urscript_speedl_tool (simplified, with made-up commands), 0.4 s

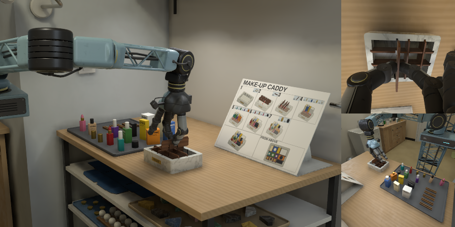R 6 442 1530, -6 99 9, -57 -11 82, 0, tips 0 -12 175, 30 101 174, 0 9 177, -30 95 176. Camera 544, 0 22 97, 100 1 0

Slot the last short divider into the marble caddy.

speedl(in_tool([0.002, -0.007, 0.015, -0.10, -0.11, -0.01]), a=5)
rq_move(255)
set_thumb([0.000, 0.000, 0.000])
set_index([0.000, 0.000, 0.000])
set_middle([0.000, 0.000, 0.000])
set_ring([0.000, 0.000, 0.000])
